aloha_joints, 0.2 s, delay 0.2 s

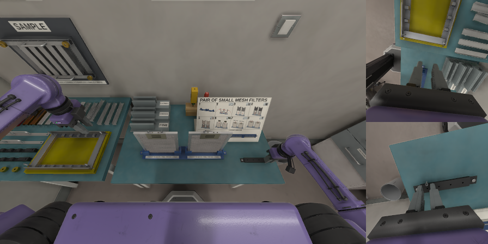R joints 146 122 20 110 -90 -101 37, 344 -485 764, 0 0 -100, 0 100 0, 19. L joints 127 91 63 118 -43 -123 -20, 402 415 1011, 0 0 -100, 100 0 0, 26. Torso joints 746. Base. Head 0 55. Camera 122 0 1452, 57 0 -82, 0 -100 0
[2.219, 1.594, 1.100, 2.051, -0.752, -2.155, -0.352, 0.27, 2.552, 2.136, 0.356, 1.914, -1.569, -1.757, 0.650, 0.20, 0.746, 0.000, 0.000, 0.000, 0.001, 0.959]

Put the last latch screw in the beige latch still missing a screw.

[2.219, 1.593, 1.100, 2.051, -0.751, -2.156, -0.352, 0.27, 2.583, 2.143, 0.293, 1.874, -1.615, -1.704, 0.621, 0.20, 0.746, 0.000, 0.000, 0.000, 0.000, 0.959]
